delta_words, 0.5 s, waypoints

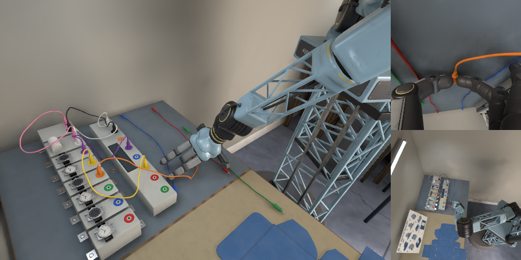R 36 603 601, -42 87 25, -72 -16 -67, 5, tips 0 -17 157, 30 110 168, 0 11 160, -30 101 174. Base. Camera 612, 6 61 79, 100 -9 0

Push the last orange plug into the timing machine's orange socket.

R up 2 away 1 tipaway 0 close 5t500509495i500492505m500485491r500500499 B500500500
